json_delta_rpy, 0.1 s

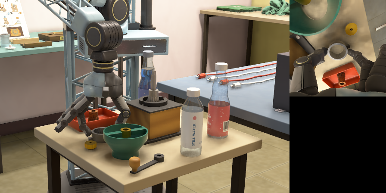R 717 -163 845, 1 -3 -100, -17 -98 3, 61, tips 0 -44 176, 30 125 157, 0 41 179, -30 125 157. Camera 2004 -420 1318, -92 28 -27, 28 96 1

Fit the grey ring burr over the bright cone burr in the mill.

{"arm": {"grip": 0.28, "thumb": {"thumb_x": 0.0, "thumb_y": 8.2, "thumb_z": -0.9}, "index": {"index_x": 0.0, "index_y": -2.0, "index_z": 2.0}, "middle": {"middle_x": 0.0, "middle_y": -11.4, "middle_z": -2.9}, "ring": {"ring_x": 0.0, "ring_y": -2.1, "ring_z": 2.1}}}
